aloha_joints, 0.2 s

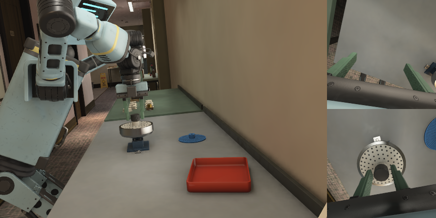R joints 22 130 7 137 118 -61 146, 345 -328 118, 0 0 -100, 98 -20 0, 42. L joints 140 16 -85 100 111 -97 86, 432 15 204, 0 0 -100, 0 -100 0, 110. Torso joints 362. Base. Camera 165 -1435 333, 25 95 -17, 96 -27 -9
[2.442, 0.281, -1.486, 1.737, 1.929, -1.687, 1.493, 1.00, 0.391, 2.272, 0.130, 2.386, 2.066, -1.056, 2.556, 0.38, 0.362, 0.000, 0.000, 0.000]

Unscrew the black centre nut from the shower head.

[2.442, 0.282, -1.486, 1.738, 1.929, -1.687, 1.494, 1.00, 0.391, 2.272, 0.131, 2.387, 2.065, -1.057, 2.554, 0.38, 0.362, 0.000, 0.000, 0.000]
